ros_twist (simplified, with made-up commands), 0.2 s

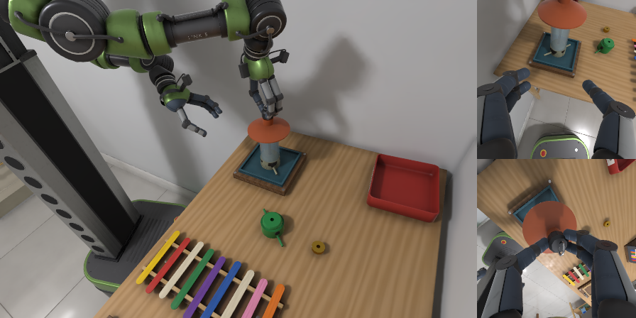R 674 44 212, 17 -16 -97, 68 -70 24, 21, tips 0 -19 144, 12 19 146, -12 20 146. L 494 64 154, 76 -8 -64, -11 -99 0, 82, tips 0 50 145, 12 -49 147, -12 -49 147. Base. Camera 786 -539 606, -25 69 -68, 97 23 -13

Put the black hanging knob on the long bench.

right_twist: {linear: {x: -0.004, y: -0.008, z: 0.000}, angular: {x: 0.00, y: 0.01, z: 2.08}}
right_gripper: {position: 0.006}
right_thumb: {thumb_x: 0.000, thumb_y: 0.000, thumb_z: 0.000}
right_index: {index_x: 0.000, index_y: 0.000, index_z: 0.000}
right_middle: {middle_x: 0.000, middle_y: 0.000, middle_z: 0.000}
left_twist: {linear: {x: 0.000, y: 0.000, z: 0.000}, angular: {x: 0.00, y: 0.00, z: 0.00}}
left_gripper: {position: 0.082}
left_thumb: {thumb_x: 0.000, thumb_y: 0.000, thumb_z: 0.000}
left_index: {index_x: 0.000, index_y: 0.000, index_z: 0.000}
left_middle: {middle_x: 0.000, middle_y: 0.000, middle_z: 0.000}
cmd_vel: {linear: {x: 0.000, y: 0.000}, angular: {z: 0.00}}
